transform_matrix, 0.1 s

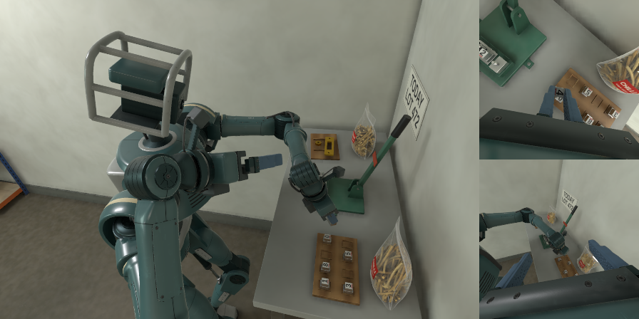R 307 -165 1332, 52 75 -42, 85 -38 36, 110. L 498 20 988, 41 15 -90, 36 -93 0, 17. Base. Camera 394 -600 1671, -19 78 -60, 98 17 -10
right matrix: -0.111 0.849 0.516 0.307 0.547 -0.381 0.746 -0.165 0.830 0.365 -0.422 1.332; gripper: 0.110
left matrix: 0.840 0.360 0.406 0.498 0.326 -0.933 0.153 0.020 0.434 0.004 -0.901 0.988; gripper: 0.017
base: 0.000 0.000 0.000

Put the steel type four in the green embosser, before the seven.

right matrix: -0.111 0.850 0.516 0.307 0.547 -0.381 0.745 -0.165 0.830 0.365 -0.422 1.332
left matrix: 0.717 0.611 0.336 0.496 0.552 -0.792 0.262 0.080 0.426 -0.002 -0.905 0.987; gripper: 0.000
